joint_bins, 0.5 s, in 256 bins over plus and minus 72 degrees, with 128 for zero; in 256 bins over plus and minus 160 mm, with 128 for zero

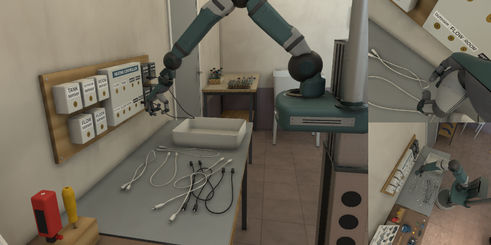R joints 0 34 102 20 6, 623 15 246, -22 7 -97, 97 -9 -22, 12, tips 17 28 107, 17 67 108, 6 44 74. Torso joints 757. Base. Camera 173 1135 566, 28 -92 -28, -96 -28 -5

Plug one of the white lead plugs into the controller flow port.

124 131 127 127 118 32 128 128 128 128 128 128 128 128 128 128 128 128 128
